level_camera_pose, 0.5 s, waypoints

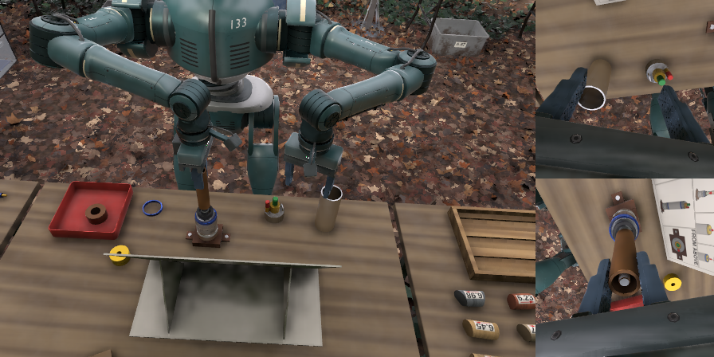R -124 646 604, 1 100 -1, -12 0 -99, 27. L 115 651 594, 1 100 1, -91 0 41, 78. Base. Camera 1633, 3 73 69, 100 -4 0
R469661401501600499488500401027 L529663399501600501409500541078 B500500500

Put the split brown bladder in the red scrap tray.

R467630401501600500488500401025
